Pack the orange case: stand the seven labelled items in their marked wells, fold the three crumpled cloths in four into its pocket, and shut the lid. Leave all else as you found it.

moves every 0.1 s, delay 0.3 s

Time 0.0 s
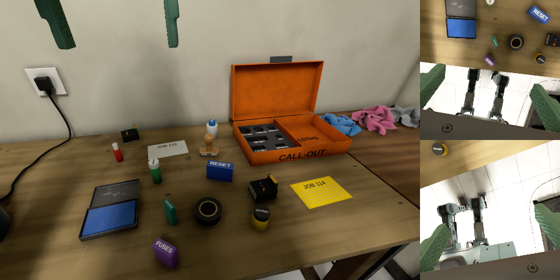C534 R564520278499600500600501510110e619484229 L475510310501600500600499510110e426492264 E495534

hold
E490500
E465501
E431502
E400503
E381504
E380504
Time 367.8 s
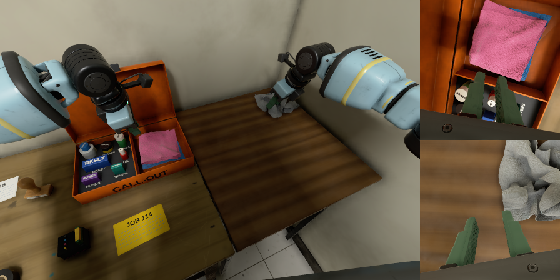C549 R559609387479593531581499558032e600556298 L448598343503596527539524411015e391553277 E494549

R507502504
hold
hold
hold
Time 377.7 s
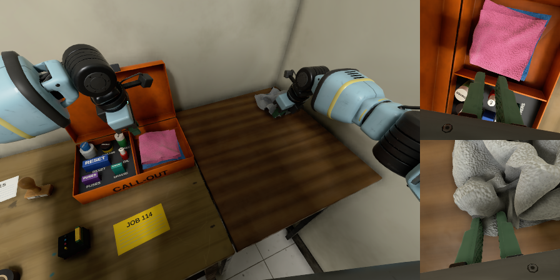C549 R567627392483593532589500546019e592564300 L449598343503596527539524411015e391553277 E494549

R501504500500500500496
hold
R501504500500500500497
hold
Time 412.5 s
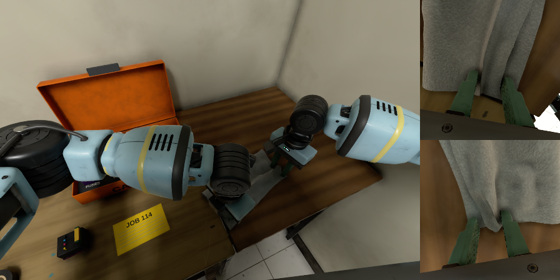C549 R554626327494600496439500579029e619564283 L513627296505600505563500423032e434562292 E494549

R500492500 L500492500
R500490500 L500490500
R500491500500500500493 L500491501500500500493
R497494502 L499494503
R495498504500500500493 L497498504
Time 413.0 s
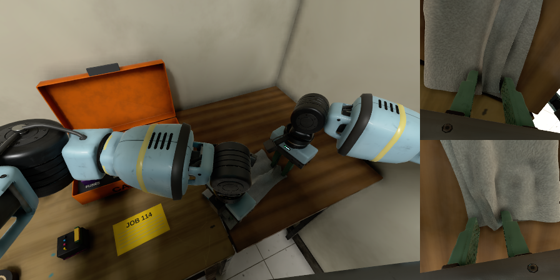C549 R554624327494600496439500579029e620563283 L513625296505600505563500423032e434561292 E494549

R495500504 L497501503500500500493
R497502503 L498502502
R499505501 L499505501
R500507500 L499506501
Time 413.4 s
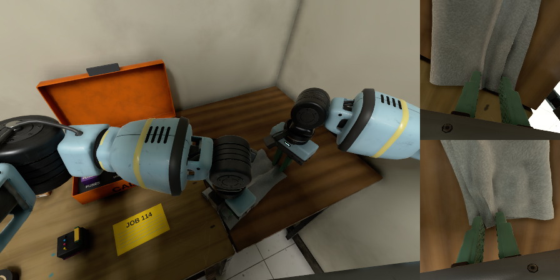C549 R552622328494600496439499579015e619562284 L513622297505600505563501423025e434559292 E494549

R500505500 L499505500
R500502500500500500497 L500502500
L500500500500500500497
hold
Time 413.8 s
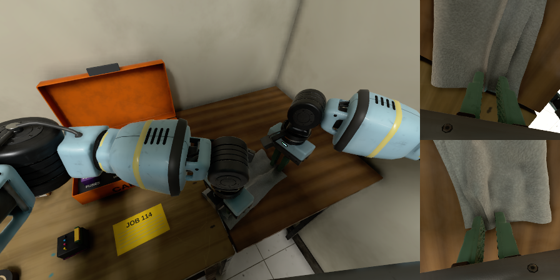C549 R552623329494600496439500579015e618563285 L512624298505600505563500423018e433560292 E494549

hold
hold
L500501500
L500502500
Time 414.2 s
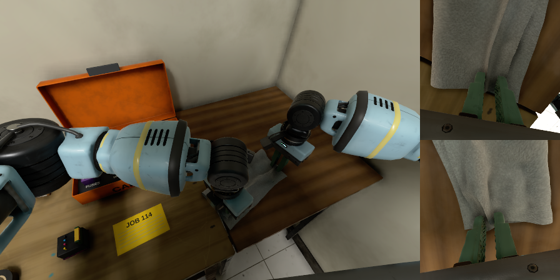C549 R552624329494600496439500579012e618563285 L512624298505600505563500423015e433561292 E494549

L500503500
L500503500
L500503500
L500503500
L501503500
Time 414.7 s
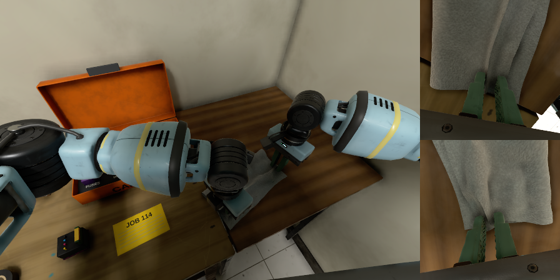C549 R552624329494600496439500579012e618563285 L512625298505600505563501423015e433561292 E494549

L501503500
L500503500
hold
L500503500
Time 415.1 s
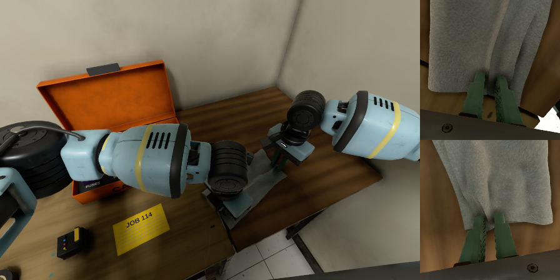C549 R552624329494600496439500579012e618563285 L512627298505600505563501423015e433562291 E494549

L500500500
hold
hold
hold
hold
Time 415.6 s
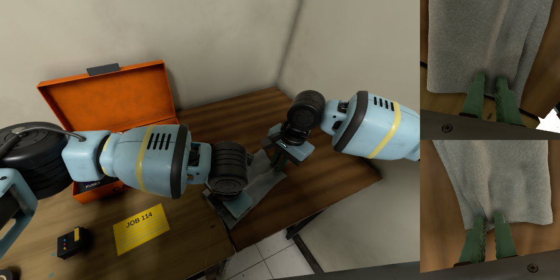C549 R552624329494600496439500579012e618563285 L512627298505600505563501423015e433562292 E494549

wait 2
R500501500
R500503500
R500504500
R500503500
R500502500
R500503500
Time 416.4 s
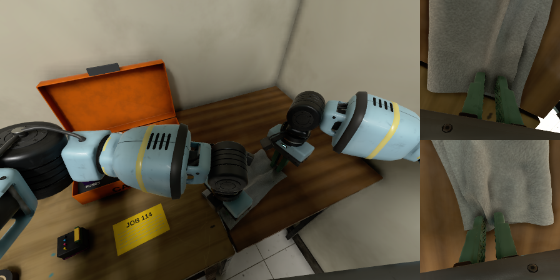C549 R552625329494600496439500579012e618564285 L512627298505600505563500423015e433562291 E494549

R500503500
R500503500
R500503500
R500503500
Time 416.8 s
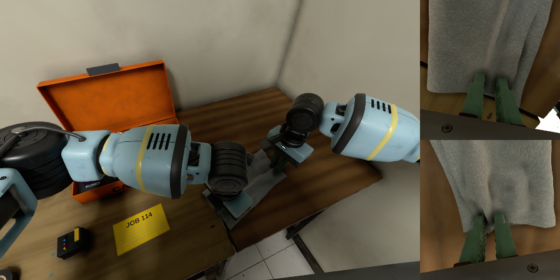C549 R552626329494600496439500579012e618564285 L512627298505600505563500423015e433562291 E494549

R500500500
hold
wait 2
L500500500
hold
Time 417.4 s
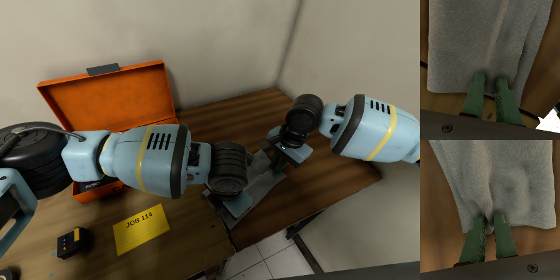C549 R552626329494600496439500579012e618565285 L512627298505600505563500423015e433562291 E494549

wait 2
R500501500 L500501500
hold
R500501500500500500504 L500502500500500500504
R501502499
R501502499500500500504 L501501499500500500507
R501501499 L502501498
R501501498500500500504 L502502498500500500504
R502501498
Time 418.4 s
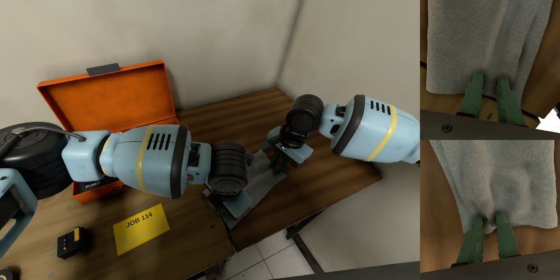C549 R552626328494600496439499579020e618565285 L512627298505600505563501423022e433562291 E494549

R502501498500500500503 L501501498500500500504
L502501498
R502501499500500500504 L502502498500500500504
R502501498 L502502498
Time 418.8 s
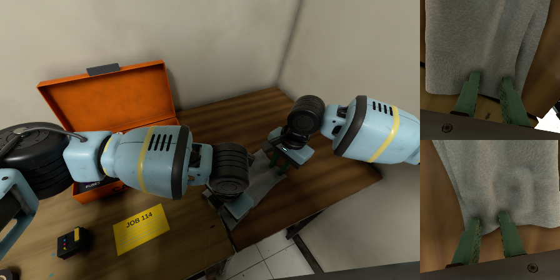C549 R552626328494600497439499579027e618564284 L513627298505600505563501423030e434562291 E494549

R502501498499500500504 L502501498500500500504
R501501498 L502501498
R501501499 L502502498
R501501499
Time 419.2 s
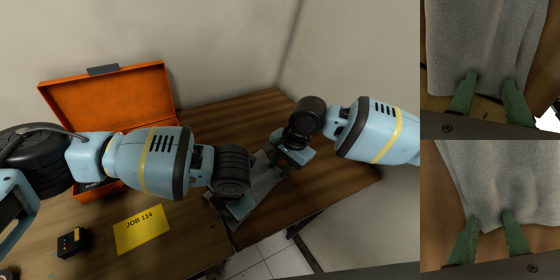C549 R553626327494600497439499579035e619564283 L513627297505600505563501423037e434563291 E494549

hold
hold
R500495500500501500500 L500494499500502500503
R500488499500504500500 L500487500500504499500
R499482498500509500500 L501481503500508498500
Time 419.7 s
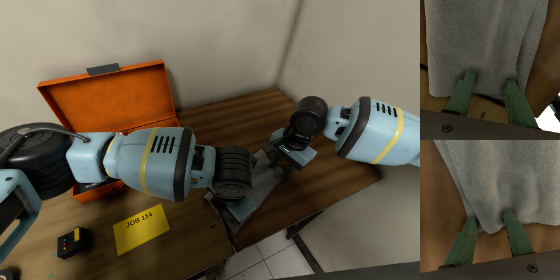C549 R553626327494600496439499579035e620564283 L514627296505600505563501423037e435563292 E494549

R498480497499514501500 L501479505500513498500
R497484493499516502500 L502482510500516498500
R496490489499517503500 L504488514500517498500
R495494488499518503500 L505493515501517498500
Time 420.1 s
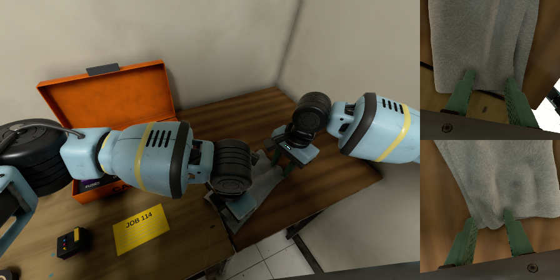C549 R553622326494600496444499583035e620563283 L514622296507600505558500419040e434560292 E494549

R495496489499519503500 L504496514501517498500
R495498490500518503500 L503497513500516498500
R496498490500518504500 L504497513500516498500
R496498490499518504500 L504497513501517498500
